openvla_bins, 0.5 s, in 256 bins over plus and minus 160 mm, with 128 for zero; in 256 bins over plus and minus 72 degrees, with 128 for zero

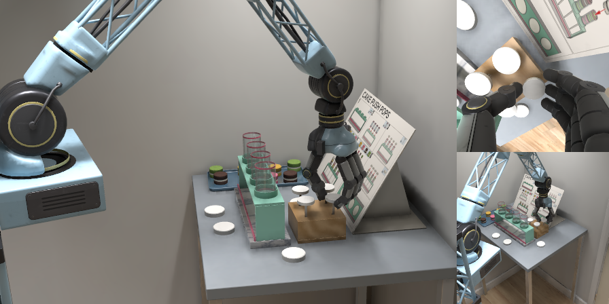R 255 102 1641, 7 95 31, 82 12 -55, 38, tips 0 -30 175, 30 26 177, 0 31 178, -30 28 177. Base. Camera 761, -4 -94 -33

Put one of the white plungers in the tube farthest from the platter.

126 90 114 128 128 128 38 128 129 129 128 126 128 128 126 128 128 125 128 128 128 128
